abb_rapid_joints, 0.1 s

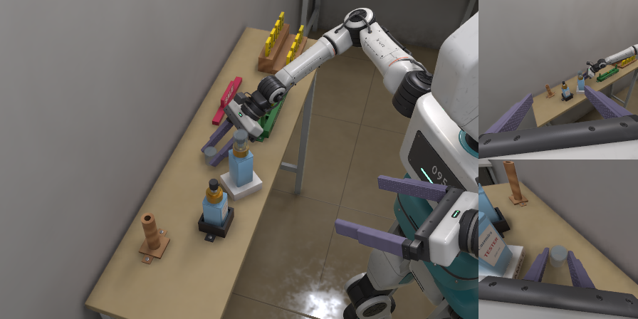R joints 104 96 -126 108 -108 20 11, 503 -468 26, 75 13 -65, 17 -99 0, 46. L joints 72 30 -9 138 -93 99 27, 356 64 411, 52 -76 -39, -85 -52 -11, 128. Torso joints 376. Camera 701 483 1088, -19 -64 -75, -95 30 -1
T_ROB_R: MoveAbsJ [104.1,96.3,-126.4,108.3,-107.8,20.4,11.2], vmax, fine, tool0;
T_ROB_R: g_MoveTo 45.6;
T_ROB_L: MoveAbsJ [72.4,29.8,-8.7,137.5,-93.1,98.9,27.0], vmax, fine, tool0;
T_ROB_L: g_MoveTo 128.0;
Set_torso [375.7];

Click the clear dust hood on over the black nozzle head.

T_ROB_R: MoveAbsJ [104.1,96.3,-126.4,108.3,-107.9,20.4,11.3], vmax, fine, tool0;
T_ROB_R: g_MoveTo 31.8;
